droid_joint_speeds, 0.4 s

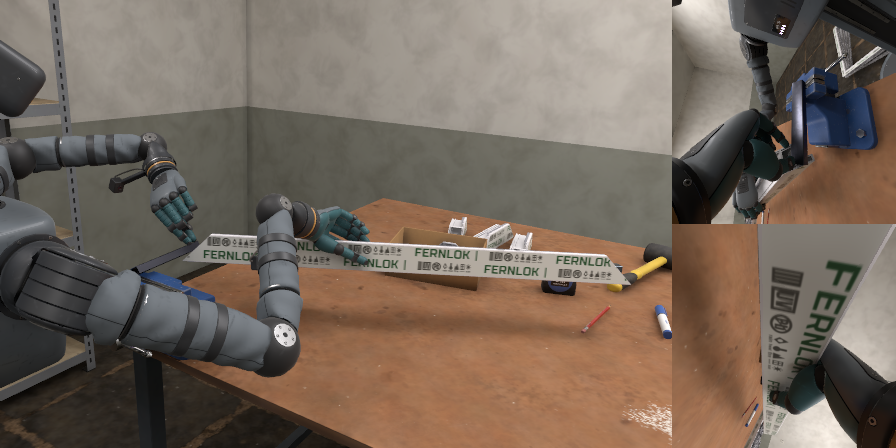R joints 56 35 -36 99 12 -78 -26, 613 -270 142, 49 -71 -51, 82 58 -1, 38, tips 14 16 124, 23 68 125, 4 69 126, -11 66 121, -28 65 110. L joints 105 35 -98 78 -24 76 60, 438 12 163, 20 -56 -81, 83 54 -16, 6, tips 15 -31 124, 16 -62 125, 6 -44 74, -10 -40 66, -22 -39 60. Torso joints 600. Camera -286 -763 526, 81 50 -30, 53 -85 4

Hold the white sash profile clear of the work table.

[-0.03, 0.04, 0.02, 0.07, 0.02, -0.03, 0.01, 0.77, 0.004, 0.000, 0.000, 0.000, 0.000, 0.000, 0.000, 0.000, 0.000, 0.000, 0.000, 0.000, 0.000, 0.000, 0.000, 0.01, 0.02, 0.00, 0.08, 0.00, -0.04, 0.03, 0.93, 0.000, 0.000, 0.000, 0.000, 0.000, 0.000, 0.000, 0.000, 0.000, 0.000, 0.000, 0.000, 0.000, 0.000, 0.000, 0.000]
